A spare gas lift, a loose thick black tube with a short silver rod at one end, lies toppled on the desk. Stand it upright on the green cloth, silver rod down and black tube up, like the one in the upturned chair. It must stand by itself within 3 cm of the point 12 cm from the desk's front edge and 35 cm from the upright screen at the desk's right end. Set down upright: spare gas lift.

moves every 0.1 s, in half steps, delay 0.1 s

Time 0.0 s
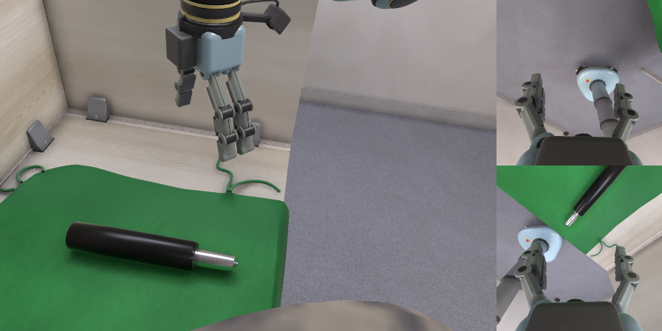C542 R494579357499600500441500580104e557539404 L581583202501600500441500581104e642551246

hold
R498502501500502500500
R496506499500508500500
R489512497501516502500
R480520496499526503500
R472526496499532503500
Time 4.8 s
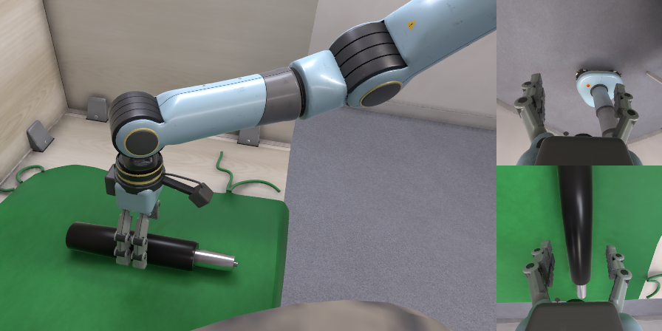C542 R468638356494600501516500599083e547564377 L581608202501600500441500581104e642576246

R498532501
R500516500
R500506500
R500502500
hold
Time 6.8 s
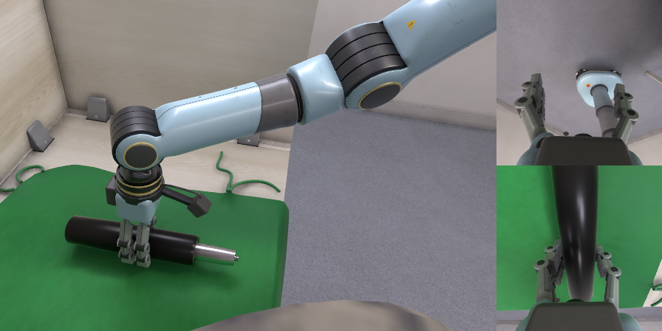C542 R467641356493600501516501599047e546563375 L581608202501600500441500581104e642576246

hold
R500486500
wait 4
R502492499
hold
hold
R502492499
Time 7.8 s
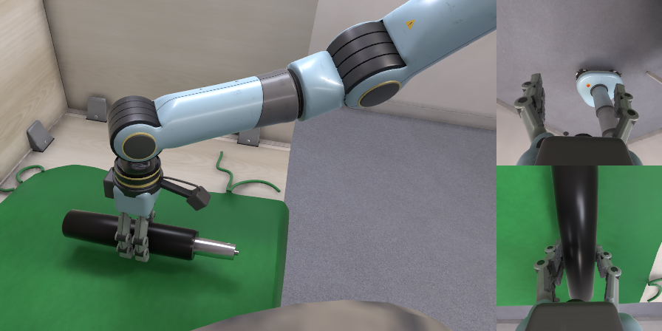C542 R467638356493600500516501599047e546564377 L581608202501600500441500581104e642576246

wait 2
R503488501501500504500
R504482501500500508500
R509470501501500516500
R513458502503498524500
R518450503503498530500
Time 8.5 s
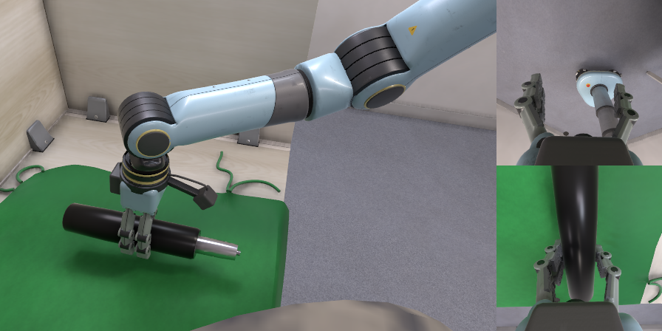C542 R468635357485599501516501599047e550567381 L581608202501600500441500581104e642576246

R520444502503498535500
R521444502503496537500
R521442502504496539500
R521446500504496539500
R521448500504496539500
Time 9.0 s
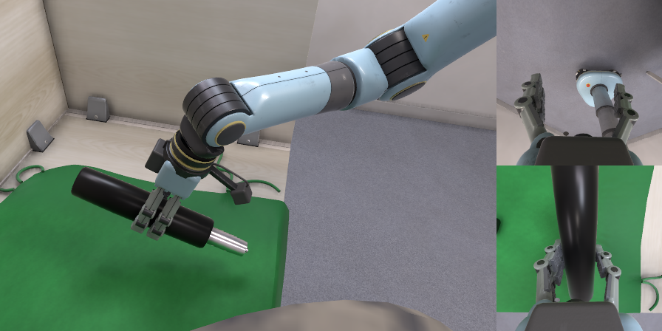C542 R473622358455589504513502599047e565572397 L581608202501600500441500581104e642576246

R521452502503496537500
R521454502503496537500
R523456501504498539500
R523460501504498539500
R525464500506498538500
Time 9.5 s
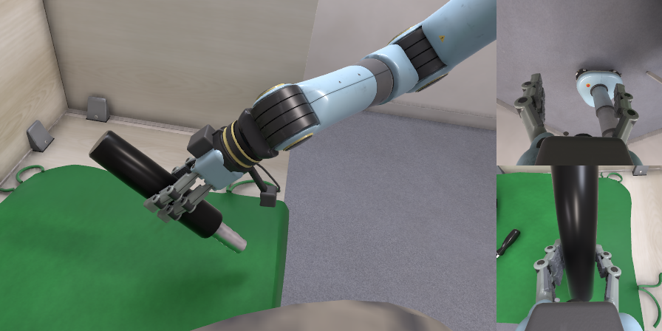C542 R478612358428569505510503599047e578574408 L581608202501600500441500581104e642576246

R524466503506496538500
R524470503504496539500
R524474503504496539500
R526480502503498537500
R526482502506498538500
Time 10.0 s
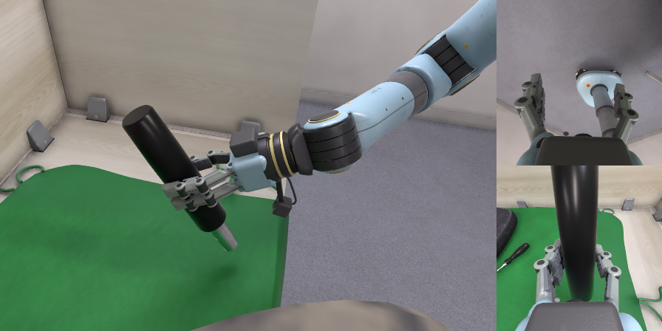C542 R484605359409540505506503600047e593577411 L581608202501600500441500581104e642576246

R526486502506498538500
R526492502506498538500
R525494500504498534500
R523498501504498532500
R520498502503498529500
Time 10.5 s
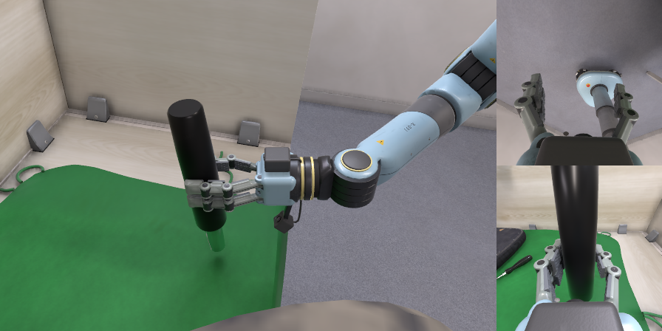C542 R490604359400509504504501600047e607580407 L581608202501600500441500581104e642576246

R517502501503498522500
R513500500502498514500
R508498500502500508500
R504496501501500504500
hold
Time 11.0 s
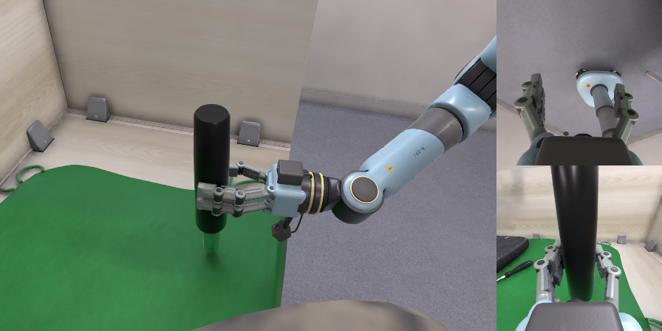C542 R493605359400494503503500600047e611581403 L581608202501600500441500581104e642576246

hold
R500494500501500502500
R500498500
R500502500
R502504499
R502502499
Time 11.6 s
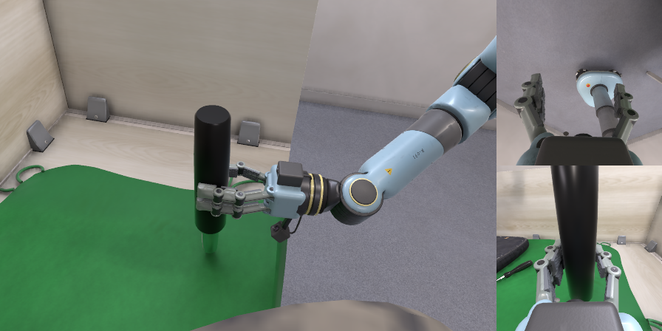C542 R493606359400493503503500600047e611582403 L581608202501600500441500581104e642576246

R502502499
R500502500
R500502500
R501502502
R503504501
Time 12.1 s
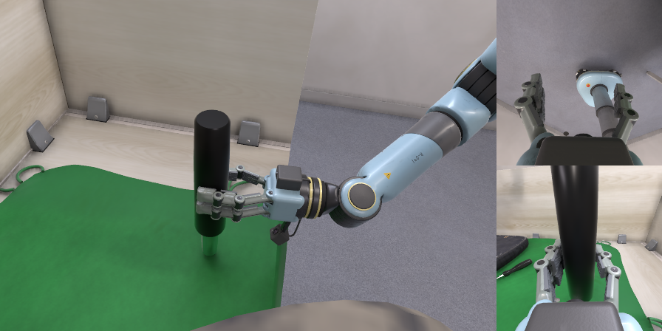C542 R493607359400493503503500600047e611582402 L581608202501600500441500581104e642576246

R502504499
R502504499
R500496500
hold
hold
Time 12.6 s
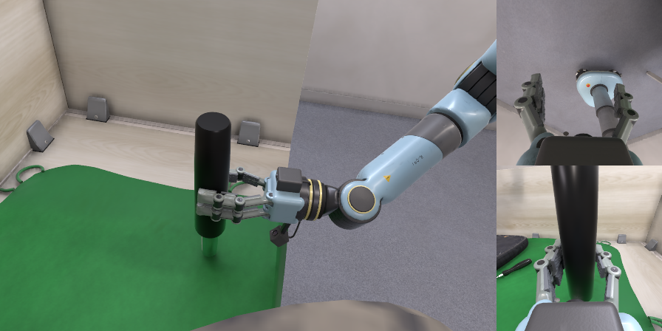C542 R493608359400493503503500600047e610582401 L581608202501600500441500581104e642576246

R502496499
hold
hold
R502498499500500500531
hold
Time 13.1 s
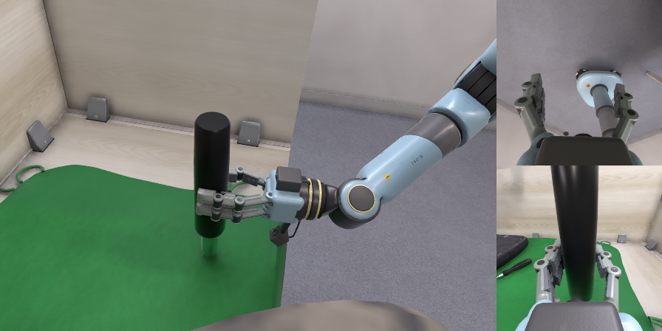C542 R493608359400493503503500600047e610582401 L581608202501600500441500581104e642576246

hold
hold
R501502502
hold
R500500500500500500526
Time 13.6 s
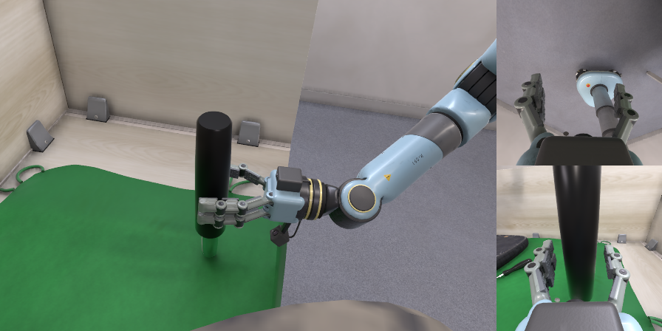C542 R493608359400493503503500600078e611582401 L581608202501600500441500581104e642576246

R506500500
R516500499
R535498499
R552496498
R569492499
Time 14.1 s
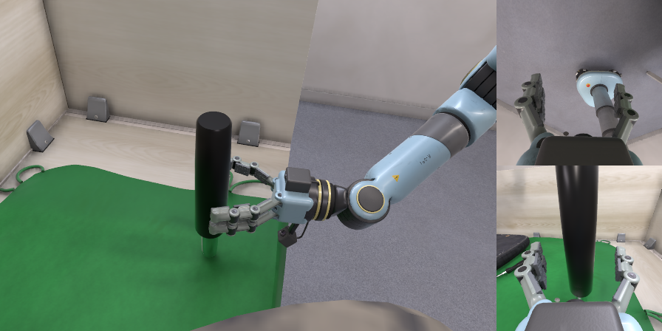C542 R498608359400493503503500600104e613582402 L581608202501600500441500581104e642576246

R579488498
R581484498
R577480499
R560482498
R540484500
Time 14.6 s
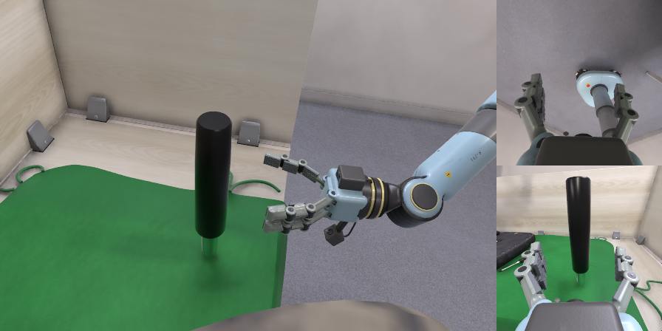C542 R517604359400494503503500600104e631578403 L581608202501600500441500581104e642576246

R519490500
R506496500
hold
hold
hold
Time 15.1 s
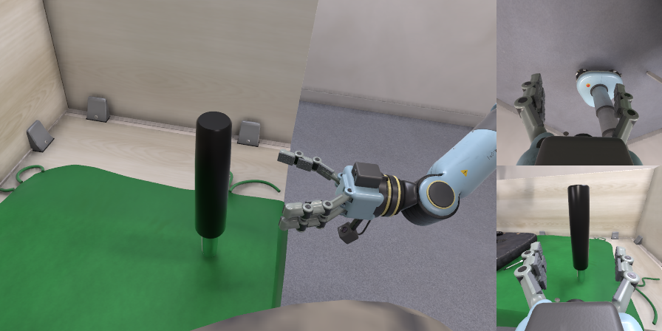C542 R520603359400493503503500600104e636576402 L581608202501600500441500581104e642576246

hold
hold
hold
hold
hold
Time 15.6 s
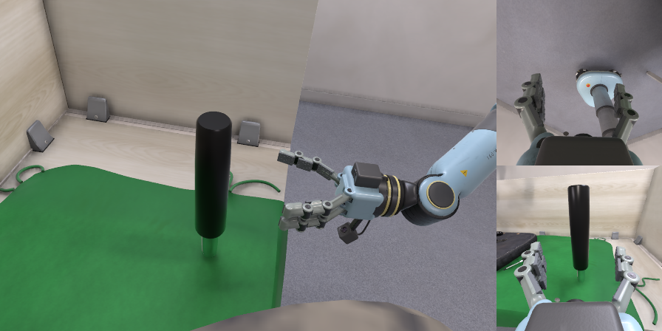C542 R520603359400493503503500600104e636576402 L581608202501600500441500581104e642576246

done
